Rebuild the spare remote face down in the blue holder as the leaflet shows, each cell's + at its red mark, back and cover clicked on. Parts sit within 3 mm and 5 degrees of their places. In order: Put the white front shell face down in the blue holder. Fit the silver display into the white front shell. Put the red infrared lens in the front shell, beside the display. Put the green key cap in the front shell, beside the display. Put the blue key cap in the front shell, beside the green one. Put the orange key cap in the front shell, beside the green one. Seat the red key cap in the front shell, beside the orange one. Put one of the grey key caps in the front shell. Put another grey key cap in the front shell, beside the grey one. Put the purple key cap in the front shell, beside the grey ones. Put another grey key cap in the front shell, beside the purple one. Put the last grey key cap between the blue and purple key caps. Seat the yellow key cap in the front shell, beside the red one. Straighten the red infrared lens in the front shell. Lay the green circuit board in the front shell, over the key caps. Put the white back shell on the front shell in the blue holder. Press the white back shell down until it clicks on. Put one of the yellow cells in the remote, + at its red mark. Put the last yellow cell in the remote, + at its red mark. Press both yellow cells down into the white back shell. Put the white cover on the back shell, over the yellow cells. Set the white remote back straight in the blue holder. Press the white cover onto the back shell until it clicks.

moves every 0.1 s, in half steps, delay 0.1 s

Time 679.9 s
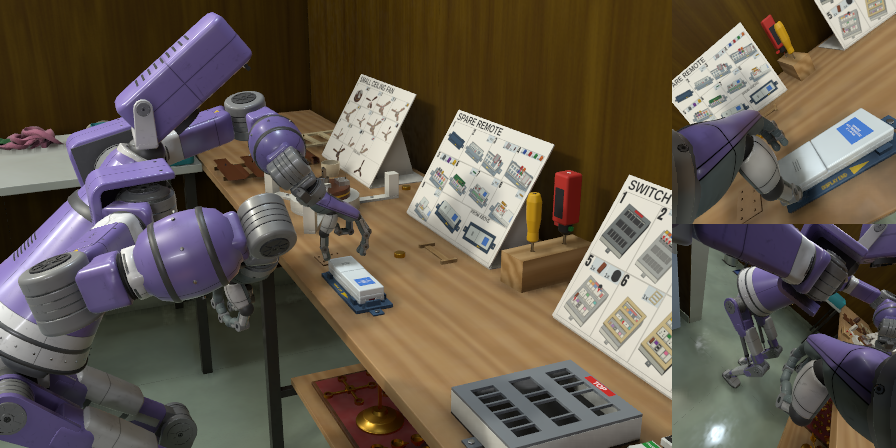C519 R457637526500600500449500586000t517539604i520553607m506545561r490544555e404608499 L500652650502600500406502466062t515492624i524415625m506415625r490460566e445592710

Rt501505497i501495497m500499505r500498504 L466444589e427468575
Rt502514492i503487491 L466446591e420474573
Rt504520487i504482486m500500501r500500501 L468452584e424484562
Rt503515490i503486490m500500497r500501498 L476460567e438486544
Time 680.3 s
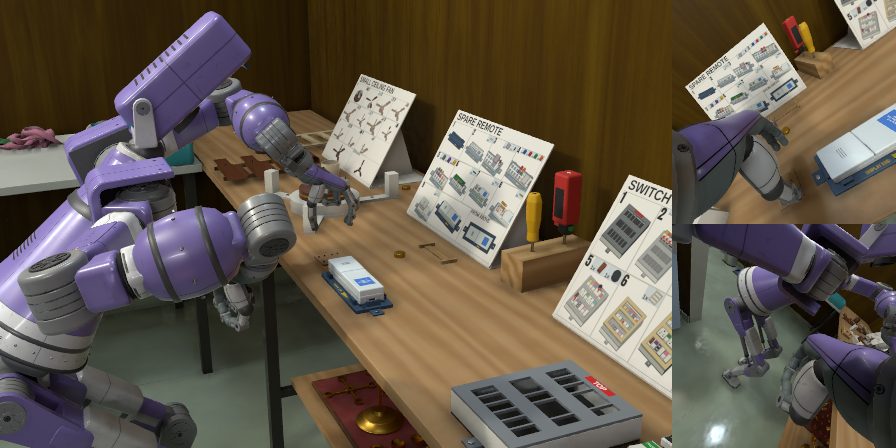C519 R457637526500600500449500586000t517541603i519551606m506544566r490542558e404608499 L493641668503600500406502466062t515492624i524415625m506415625r490460566e430586725

Rt502511493i503490493 L483472547
Rt502506496i502494496m500500497r500501498 L490486525
Rt501501499i501498499m500501497r500501498
Rt500497501i499503501r500501498
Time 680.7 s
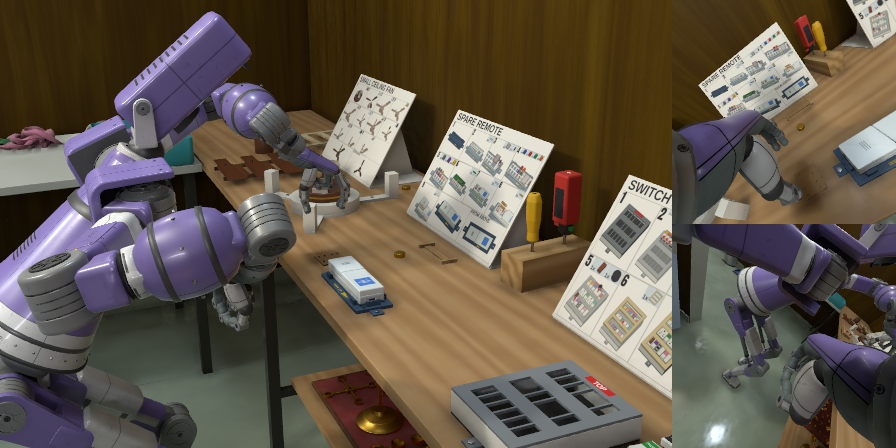C519 R457637526500600500449500586000t518541604i523551606m506545562r490543556e404608499 L491637675502600500406502466062t515492624i524415625m506415625r490460566e424585729

Ri497503502m500500501r500499500
Rm500499504r500499503
Rm500499505r500498504
Rt500500501i500499500m500499504
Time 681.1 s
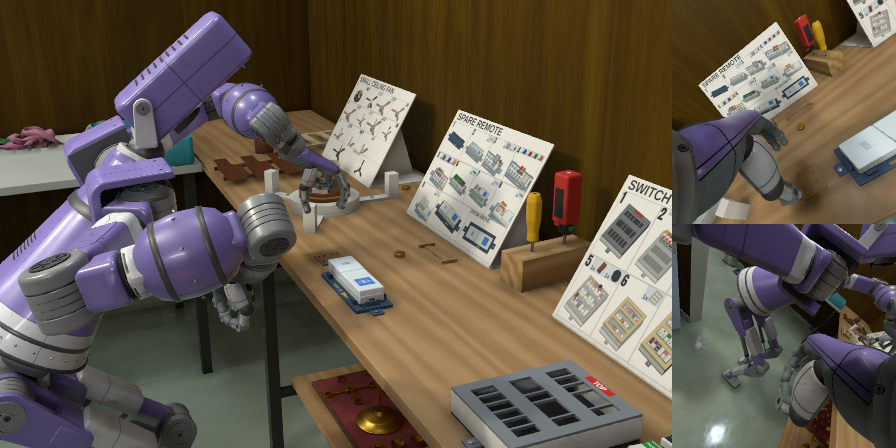C519 R457637526500600500449500586000t517539604i520554607m506544564r490542557e404608499 L491637675502600500406502466062t515492624i524415625m506415625r490460566e424585729

Rt500501500m500500503r500499502
Ri500498499r500500502
hold
Rt500501500m500500501r500500501
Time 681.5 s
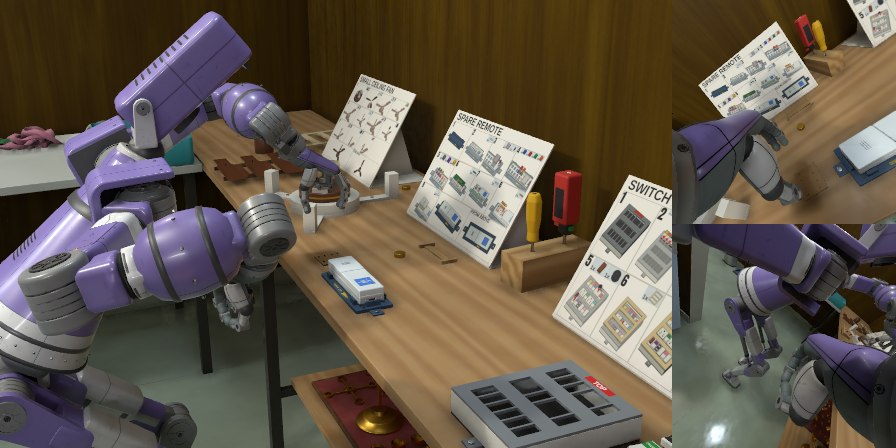C519 R457637526500600500449500586000t517539605i520552607m506544567r490542560e404608499 L491637674502600500406502466062t515492624i524415625m506415625r490460566e424585729

hold
Rt501502501i500498500
hold
Rt500502500
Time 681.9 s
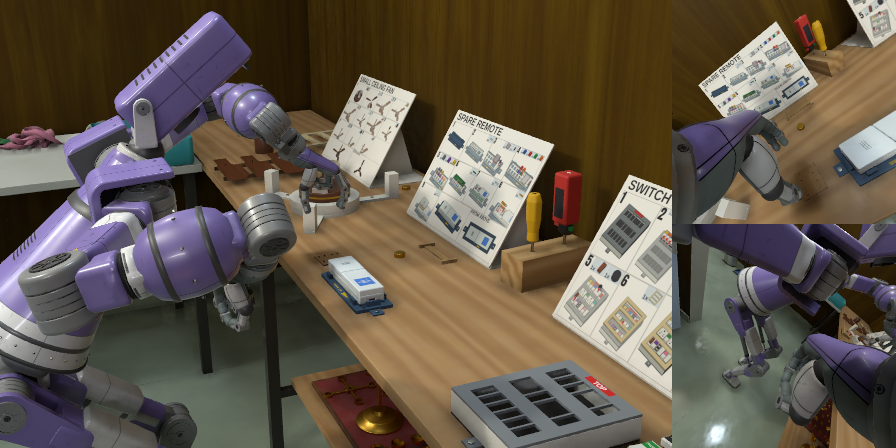C519 R457637526500600500449500586000t518540606i520552608m506544568r490542560e404608499 L491637674502600500406502466062t515492624i524415625m506415625r490460566e424585729

hold
Rt500502499i500498499
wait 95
Ri500499499
hold
hold
Ri500498499
hold
hold
hold
hold
hold
hold
hold
hold
hold
hold
hold
hold
hold
hold
hold
hold
hold
hold
hold
hold
hold
hold
hold
hold
hold
hold
hold
hold
hold
hold
hold
hold
hold
Rt500501499
done
